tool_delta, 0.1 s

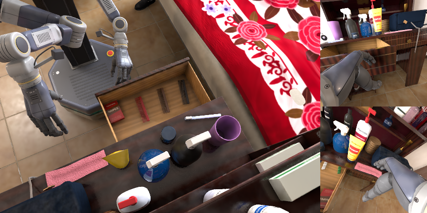R -275 728 229, 15 99 -2, 25 -6 -97, 96, tips 15 -12 123, 21 106 124, 4 106 125, -13 107 122, -28 104 102. L -159 1009 490, -31 75 -58, -48 41 78, 60, tips 14 -10 124, 24 -84 125, 6 -84 125, -9 -40 66, -21 -39 60. Camera 1079, 4 94 33, 100 -5 0

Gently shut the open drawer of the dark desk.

R500500500 L500498501500500500499t500500500i500500500m500500500r500500500l500500500
